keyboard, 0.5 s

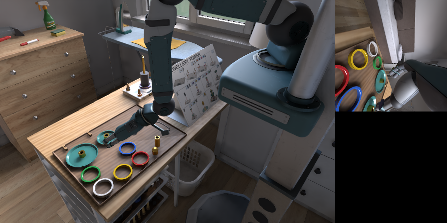R -188 588 595, -47 76 44, -73 -7 -67, 80, tips 15 -1 124, 24 94 125, 7 94 125. Base. Camera 1534, 0 61 79, 100 0 0

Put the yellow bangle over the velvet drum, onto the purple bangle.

> d11 f58 s60 q7
